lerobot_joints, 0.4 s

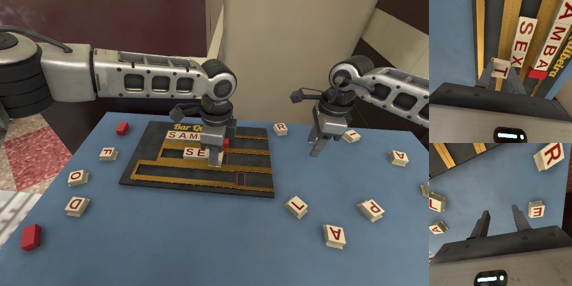R joints 72 47 -77 84 -102 89 -42, 503 -275 66, 0 1 -100, 98 -21 0, 48. L joints 92 9 -105 80 95 -76 -31, 460 -4 74, -1 0 -100, 98 -19 -1, 33. Torso joints 414. Base. Head 0 46. Camera 121 0 468, 70 0 -72, 0 -100 0
{"right_j1.pos": 72.1, "right_j2.pos": 47.2, "right_j3.pos": -76.6, "right_j4.pos": 84.2, "right_j5.pos": -101.8, "right_j6.pos": 88.6, "right_j7.pos": -42.0, "right_grip.pos": 43, "left_j1.pos": 91.9, "left_j2.pos": 9.3, "left_j3.pos": -105.1, "left_j4.pos": 79.9, "left_j5.pos": 95.1, "left_j6.pos": -76.0, "left_j7.pos": -31.2, "left_grip.pos": 30, "t1.pos": 413.7, "forward.pos": 0.0, "left.pos": 0.0, "turn_left.pos": 0.0, "pan.pos": 0.0, "tilt.pos": 45.9}

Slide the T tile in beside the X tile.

{"right_j1.pos": 71.3, "right_j2.pos": 56.4, "right_j3.pos": -74.8, "right_j4.pos": 74.1, "right_j5.pos": -99.6, "right_j6.pos": 86.7, "right_j7.pos": -57.9, "right_grip.pos": 43, "left_j1.pos": 88.1, "left_j2.pos": -0.6, "left_j3.pos": -104.2, "left_j4.pos": 62.1, "left_j5.pos": 95.1, "left_j6.pos": -76.6, "left_j7.pos": -33.5, "left_grip.pos": 20, "t1.pos": 413.7, "forward.pos": 0.0, "left.pos": 0.0, "turn_left.pos": 0.0, "pan.pos": -0.1, "tilt.pos": 45.9}
